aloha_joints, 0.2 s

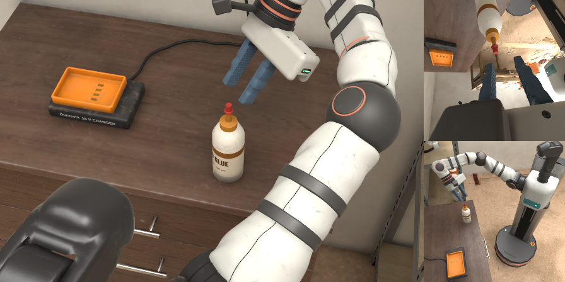R joints -19 118 59 -26 103 -114, 382 -381 229, 0 56 -83, -100 0 0, 35. Torso joints 701. Camera -160 -23 902, 53 -31 -79, -52 -85 -1
[-0.324, 2.067, 1.026, -0.452, 1.797, -1.993, 0.37, 0.701]

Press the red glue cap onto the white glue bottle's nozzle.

[-0.387, 2.125, 0.887, -0.388, 1.890, -2.049, 0.37, 0.701]
